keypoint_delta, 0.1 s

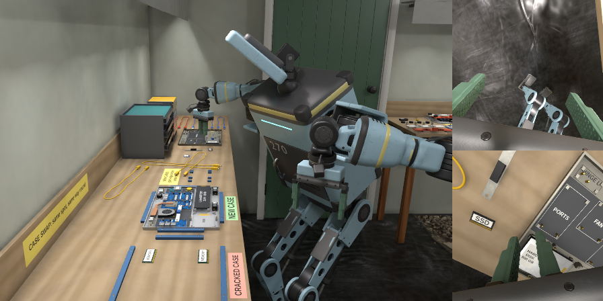R -115 516 2091, -1 100 0, -74 0 68, 22. L 246 439 964, 0 100 0, -86 0 51, 110. Base. Camera 591, 0 28 96, 100 -1 0

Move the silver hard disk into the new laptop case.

R510499518495500495505500504 L500500500 B500500500
